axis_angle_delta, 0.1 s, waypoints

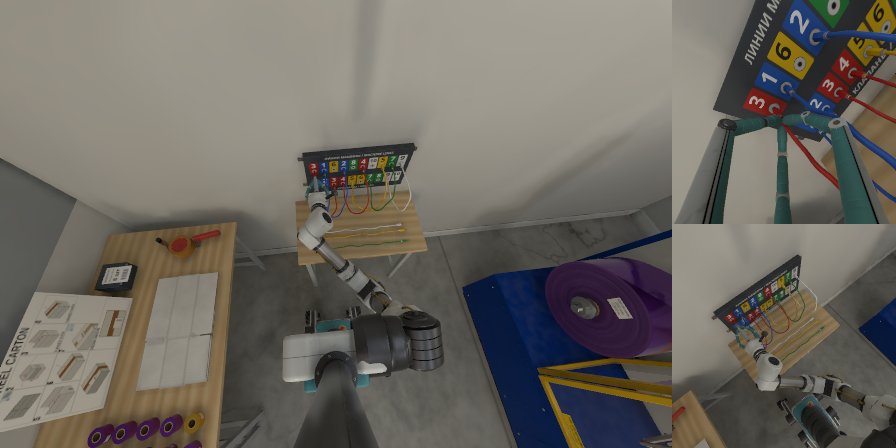R 694 29 284, 93 4 -36, -36 -1 -93, 4, tips 0 -11 200, 7 0 195, -7 1 195. Base. Camera 41 -9 1137, 45 -4 -89, -9 -100 0

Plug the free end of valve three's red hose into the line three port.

position: 1.2 0.3 -0.3; rotation: 0.01 -1.00 0.03 13.0; gripper: 0.7; thumb: 0.0 0.2 -0.1; index: -1.6 -0.5 -0.7; middle: 1.7 -0.6 -0.7
base: 0.0 0.0 0.0
